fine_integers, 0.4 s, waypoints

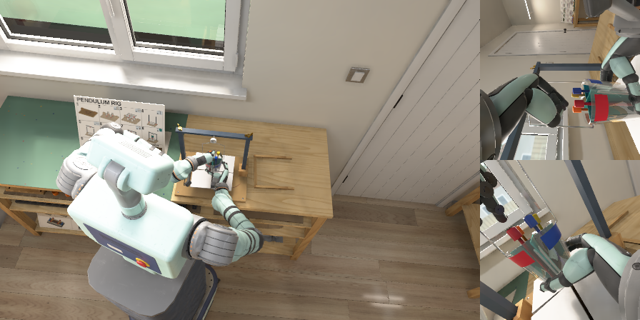R 485 -1 120, 40 90 -17, 91 -41 0, 66, tips 12 -1 105, 20 78 105, 5 77 106. L 469 11 230, 77 17 -61, -48 78 -40, 0, tips 18 -37 68, 15 -39 104, 5 -37 63. Base. Camera -264 -364 1486, 51 16 -84, 41 -91 7
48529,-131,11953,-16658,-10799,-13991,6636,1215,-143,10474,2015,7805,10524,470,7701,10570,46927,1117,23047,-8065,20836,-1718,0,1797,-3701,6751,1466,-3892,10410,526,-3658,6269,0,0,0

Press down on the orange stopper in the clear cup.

48561,-170,11951,-16512,-10809,-14034,5195,1437,1258,10572,1976,6958,10570,538,7164,10548,48878,1792,22820,-8654,20588,-1400,0,1821,-3752,6784,1441,-4002,10451,533,-3704,6285,-21,52,0
